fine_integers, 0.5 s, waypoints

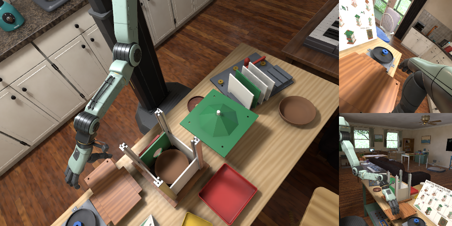R 251 -663 103, 5 -2 -100, -16 -99 1, 115, tips 20 -31 137, 27 143 137, 5 144 138, -16 145 133. Base. Camera 770 -559 915, -43 31 -85, 78 60 -18
25061,-66347,10302,31145,-2444,811,11520,1965,-3108,13683,2733,14307,13713,529,14401,13818,-1568,14463,13305,0,0,0

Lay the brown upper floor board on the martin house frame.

24977,-66261,9802,31142,-2583,806,11520,1933,-3211,13607,2732,14286,13673,537,14418,13813,-1572,14447,13313,0,1,2
